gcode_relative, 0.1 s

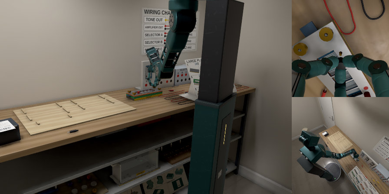R 464 -351 89, 0 0 -100, -24 97 0, 8, tips 0 -12 151, 11 6 151, -11 6 151. Base. Camera -476 1026 503, 57 -77 -29, -80 -60 2

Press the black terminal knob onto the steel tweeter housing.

G91 G1 X0.1 Y-0.2 Z-4.1 A0.0 B0.0 C0.0 S31.4
